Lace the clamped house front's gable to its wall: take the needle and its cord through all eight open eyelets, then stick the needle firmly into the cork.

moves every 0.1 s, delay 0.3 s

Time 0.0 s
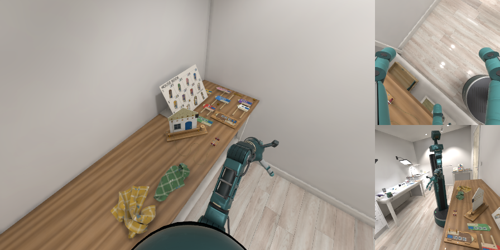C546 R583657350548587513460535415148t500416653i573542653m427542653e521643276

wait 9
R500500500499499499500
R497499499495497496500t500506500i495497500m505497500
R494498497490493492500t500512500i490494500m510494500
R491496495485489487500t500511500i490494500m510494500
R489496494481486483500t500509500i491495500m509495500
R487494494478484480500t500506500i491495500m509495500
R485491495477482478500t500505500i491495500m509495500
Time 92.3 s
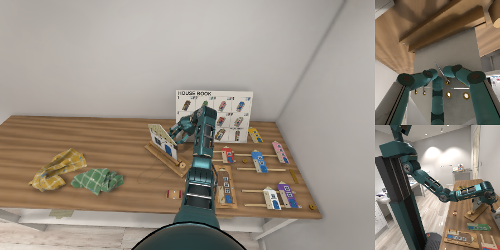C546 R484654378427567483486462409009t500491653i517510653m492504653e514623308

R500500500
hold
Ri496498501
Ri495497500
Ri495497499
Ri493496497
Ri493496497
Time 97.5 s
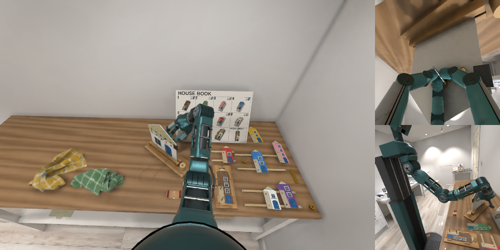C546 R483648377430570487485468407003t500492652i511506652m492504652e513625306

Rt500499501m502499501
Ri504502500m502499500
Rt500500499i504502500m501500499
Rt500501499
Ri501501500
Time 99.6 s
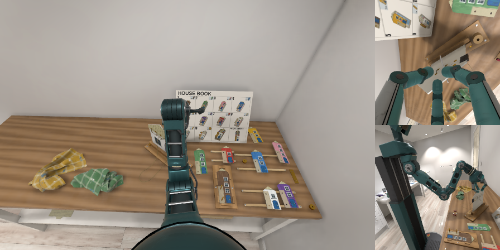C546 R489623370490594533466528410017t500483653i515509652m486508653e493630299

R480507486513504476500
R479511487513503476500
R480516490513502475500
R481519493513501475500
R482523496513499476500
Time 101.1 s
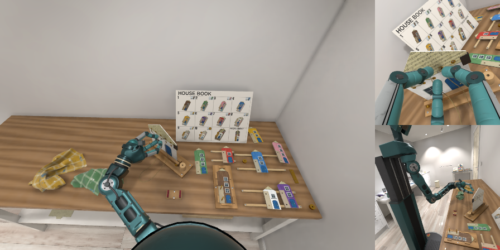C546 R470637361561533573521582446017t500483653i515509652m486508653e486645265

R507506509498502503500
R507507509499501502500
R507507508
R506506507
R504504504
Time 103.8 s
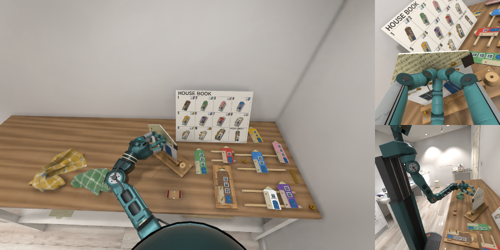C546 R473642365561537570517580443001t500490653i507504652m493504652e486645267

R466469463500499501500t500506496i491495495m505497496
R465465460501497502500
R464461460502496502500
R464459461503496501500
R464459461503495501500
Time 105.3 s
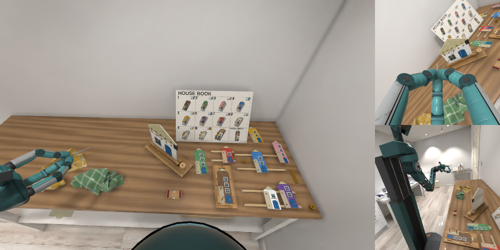C546 R418587306543533584521587455000t500491653i506504652m493504651e445625247

R469465466502496501500
R474470472502496502500
R480477479502497501500
R486483484501498501500
R492491491
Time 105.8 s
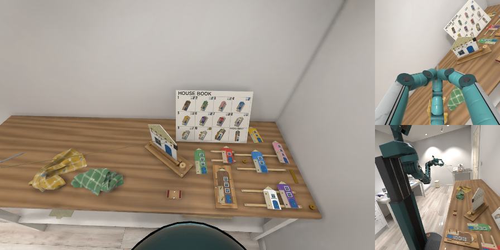C546 R400566286536530588522589460000t500491653i506504652m493504651e432606234

R497497497500499500500
hold
hold
hold
hold
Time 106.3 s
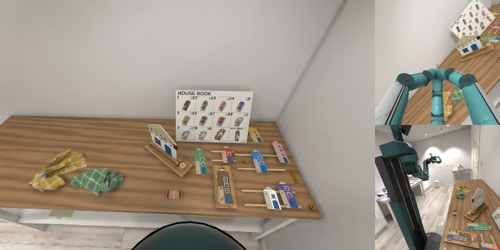C546 R395560280533530590522590462000t500491653i507504653m493504651e429601231

R506507505501501499500
R513517512501502499500
R521526518500503498500
R527532523500504497500
R532538528501505496500
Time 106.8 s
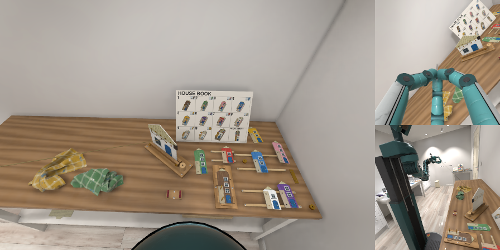C546 R396562281534529590523590463000t500491653i506504652m493504651e431605233

R535542532501506496500
R536545532501506496500
R537546532501506496500
R537545532501506496500
R537545532501507496500
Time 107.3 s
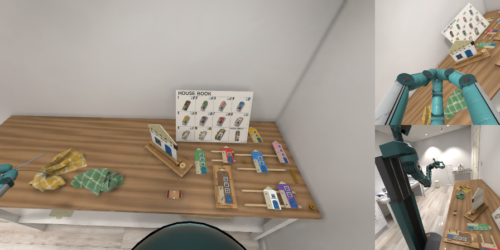C546 R413582296543526587525589462000t500491653i506504652m493504651e446626243

R536544532501506496500
R536545532501506496500
R537545532501506496500
R537545532501506496500
R536545532500506496500
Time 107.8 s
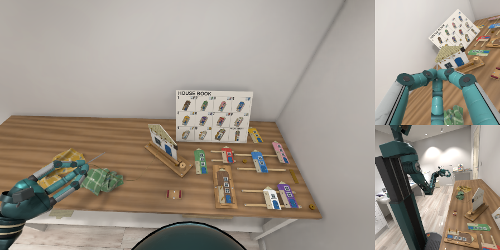C546 R433606313554520582527588461000t500491653i506504652m493504651e467640252

R536545531500506497500
R535544531501505497500
R533541529501505497500
R530533527500504497500
R525524525500503498500
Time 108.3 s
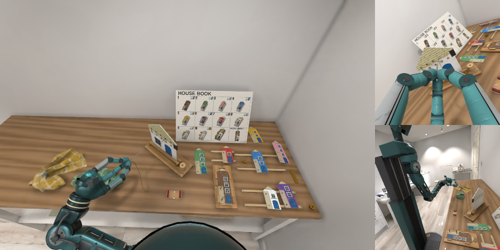C546 R453630330564515576529586459000t500491653i506504652m493504651e483646256

R519515520
R514509515
R507504508
hold
hold
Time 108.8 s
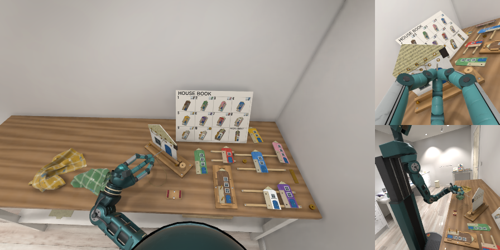C546 R467644343569511572530586458000t500491653i506504652m493504651e487647258

hold
hold
hold
hold
R504501504
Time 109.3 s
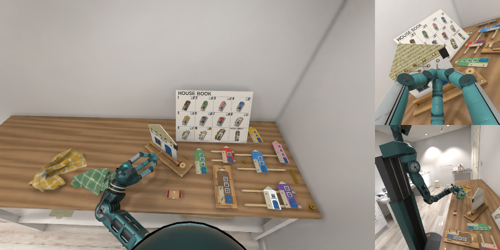C546 R468645345568512572530586458000t500491653i506504652m493504651e488647259

R508502507
R510502509499500500500
R509502509
R507504509
R506505509
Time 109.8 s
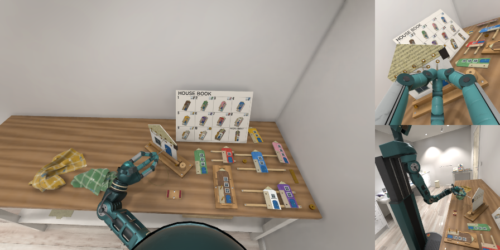C546 R470646347568512572530586458000t500491653i506504652m493504651e489647259

R506504509
R507502509499500501500
R508499509496500503500
R509498510494500506500
R510498511492500507500
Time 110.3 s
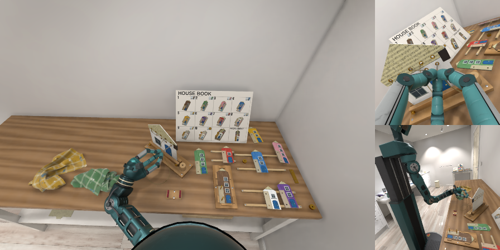C546 R474648352568512572530585457000t500491653i506504652m493504651e489647260

R509498511491500507500
R509499511491500508500
R509501511491500508500
R509502510492500507500
R507502508493499506500
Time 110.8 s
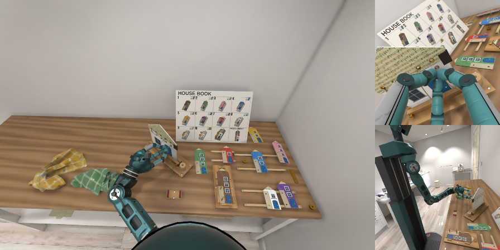C546 R478647357567527569521582447000t500491653i506504652m493504651e490647261

R505501505
R502500502499500501500
hold
hold
Rt500494499i507504500m494503501
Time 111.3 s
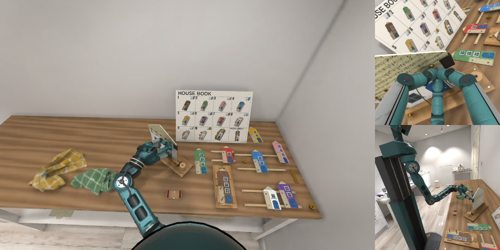C546 R482648362562544565512576437000t500491653i506504652m493504651e491647263

R499499499t500489500i511506500m490506502
R494494493t500489500i512507500m489506502
R490488487499500502500t500494500i507504500m494503501
R493480484496502509500t500501500i501501500m499500500
R499474484492503517500t500502500
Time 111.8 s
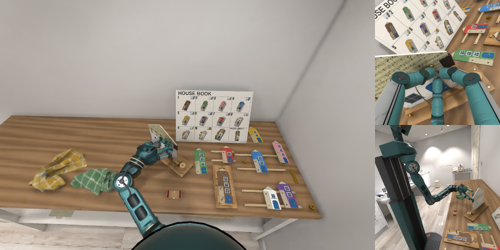C546 R481647360562544565512576437018t500482652i514508652m485509653e490647263

R506473489489502522500
R512475495488502524500
R516478501488501524500
R518481505488500524500
R520485509487499524500
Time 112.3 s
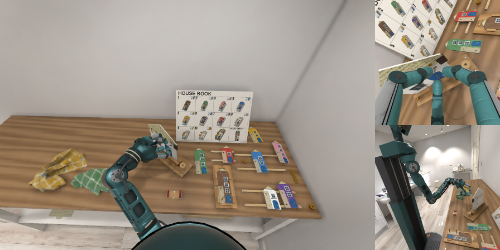C546 R481636354546570554487566426020t500482652i516509652m484509653e487645268

R521489513487497524500
R521493516487497523500
R521496517487497523500
R520500518487496524500
R518505519487496524500
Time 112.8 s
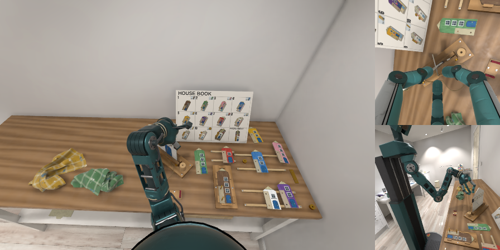C546 R491629358508593535467536413019t500482652i516509652m484509653e492637289

R515510519487496524500
R511513518487496523500
R507518517488495524500
R502523515488496524500
R497527511488497524500
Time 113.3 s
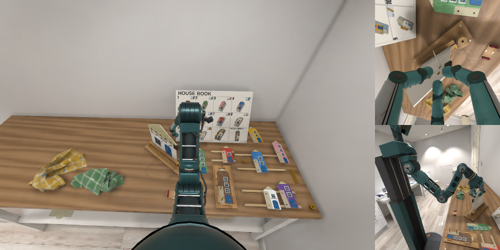C546 R498632367469594512466501406019t500482652i516509652m484509653e506630301

R493529509490497522500
R491527506492497518500
R490521504494498513500
R494512502497500507500
hold
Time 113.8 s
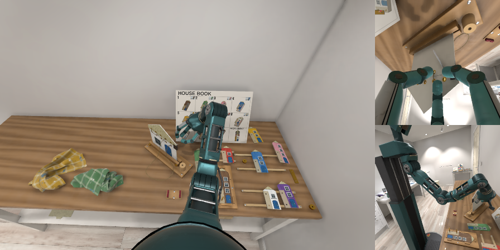C546 R496646373431571487481465408019t500482652i516509652m484509653e519625305

hold
hold
Rt500506501i501501500m504497500
hold
Rt500506500m504497500
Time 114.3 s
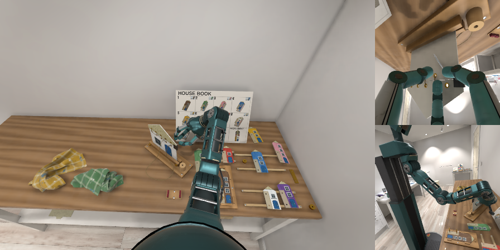C546 R495648373427566485484462409019t500482652i516509652m484509653e520625305

Rt500505499m505497500
Rm505497499
Rm504498500
Rt500501500
hold
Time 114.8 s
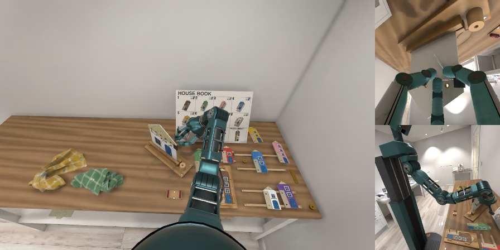C546 R495648373427566485484462409010t500491652i517510652m491505653e520625305

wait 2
R497505501500499501500
R494510501
R491512500
R491511499
R492510497
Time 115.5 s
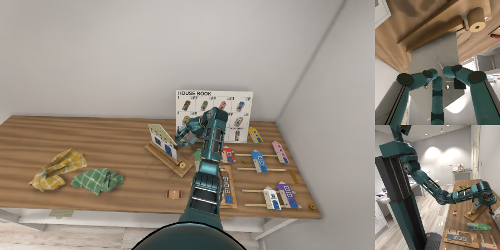C546 R493650373426566485485462409008t500491653i517510652m492504653e519625305

R494509496
hold
R499501499
hold
hold
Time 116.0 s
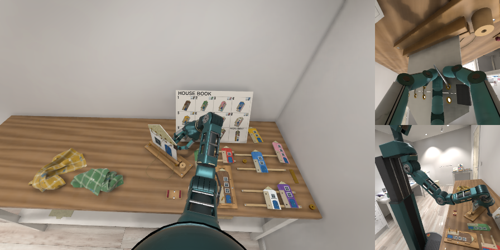C546 R490655372426566485485462409008t500491653i517510652m492504653e517628303

Ri496498500
hold
Ri496498500
Ri495497499
Ri495497499
Ri495497499
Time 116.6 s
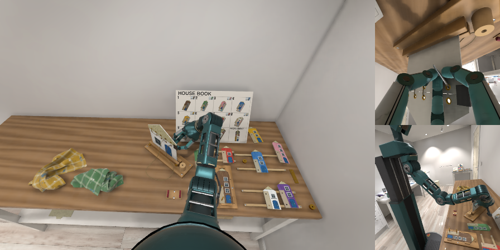C546 R490655372426566485485462409006t500491653i514508652m492504653e517628302

Ri494497498m501499499
Rt500502499m501499498
hold
Rt500503499m502499498
Rt500503499
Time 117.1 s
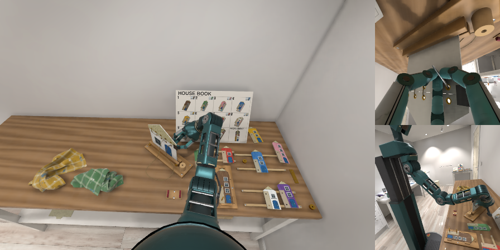C546 R490655372426566485485462409004t500491653i511506652m492505653e517628302

Rm503498499
hold
R502501503503500497500
R505501506507500494500
R507500508510499492500
R508500508511499491500
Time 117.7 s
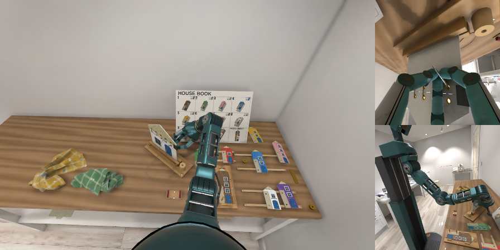C546 R490655373427567486484464408004t500492653i511506652m492504652e517628302

R508500509511500491500
R508499510511501491500
R509495511510500491500
R509491511510500492500
R505487507508500493500
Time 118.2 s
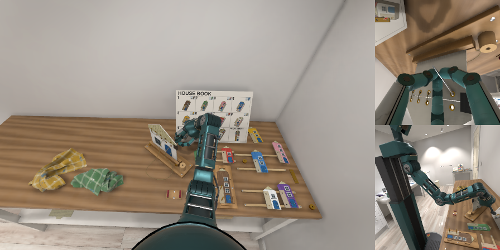C546 R495656378439579500480485403004t500492653i511506652m492504653e515630300

R501485502506500495500
R499485500505500496500
R500487499504500497500
R500492499
hold
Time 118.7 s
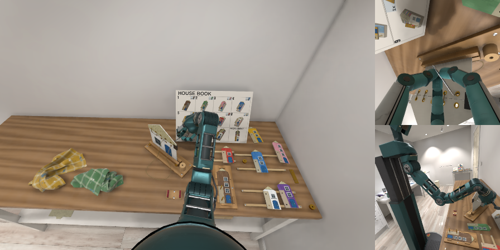C546 R497649381449585512479501402004t500492653i511506652m492504653e514631299

R500499500500500500500
hold
R499500500
R497500498
R495499495
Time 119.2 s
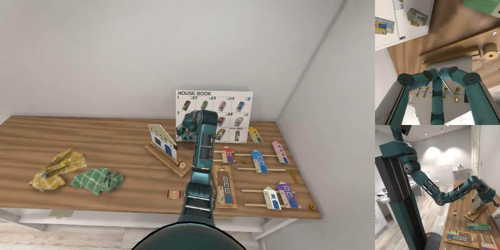C546 R497647381450586513480503402004t500492653i511506652m492504653e514631299

R495498493
R495498493
R494499494
R494499494499500501500
R495500494496500503500
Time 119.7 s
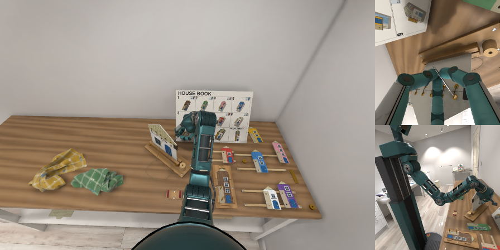C546 R495647378450586513479503402004t500492653i511506652m492504653e513632298

R495502494492500507500
R495503494490500509500
R495503494489500509500
R495502494489500509500
R495501494489500509500
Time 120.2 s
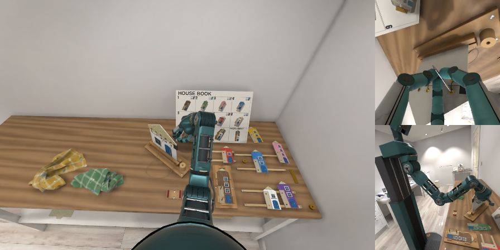C546 R492647375443582505480492402004t500492653i511506652m492504653e513632298

R496500494490500508500
R496500495491500507500
R497500497495500504500
R499500499
hold
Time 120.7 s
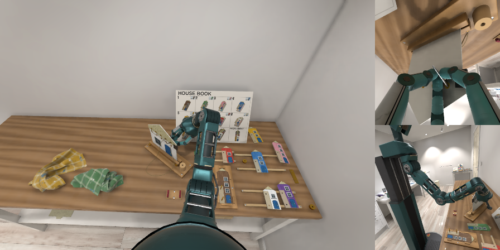C546 R489647371431572490482470406004t500492653i511506652m492504653e515629302

R500500500500500500500
Rt500500499i504502500m501500500
hold
Rm502499500
Ri504502499m501499499
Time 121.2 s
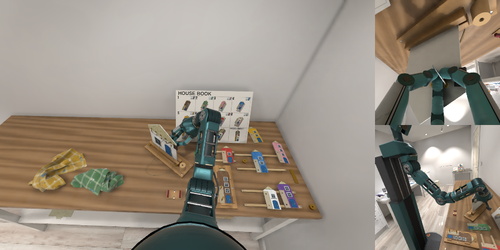C546 R489647371430571489483469407004t500492653i512507653m492504653e516629302

Rt500501500i503502500
Ri502501500
hold
hold
hold
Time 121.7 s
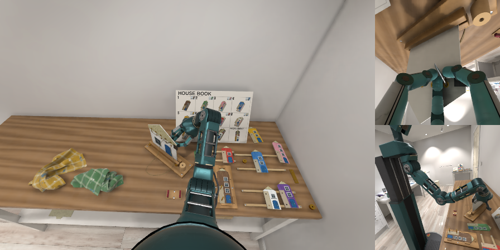C546 R489647371430571489483469407008t500491652i517510652m493504652e515629302

hold
R507493501t500491500i498499500m493504500
R513484502501501498500
R515478502506502491500t500493500
R513476500510504484500
R507476497513505479500
